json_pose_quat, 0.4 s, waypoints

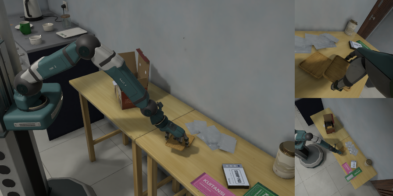R 712 -82 61, 12 23 -96, 87 -49 -1, 59, tips 15 -3 124, 15 97 125, 6 45 63. Base. Camera 550 -1075 923, 2 85 -53, 100 -3 -1
{"arm": {"position": [0.712, -0.082, 0.061], "rotation": [0.071, -0.854, -0.502, -0.112], "gripper": 0.059, "thumb": [0.015, -0.003, 0.124], "index": [0.015, 0.097, 0.125], "middle": [0.006, 0.045, 0.063]}, "base": [0.000, 0.000, 0.000]}

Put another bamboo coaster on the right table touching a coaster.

{"arm": {"position": [0.714, -0.087, 0.060], "rotation": [0.069, -0.855, -0.502, -0.112], "gripper": 0.043, "thumb": [0.015, 0.012, 0.125], "index": [0.015, 0.081, 0.126]}}
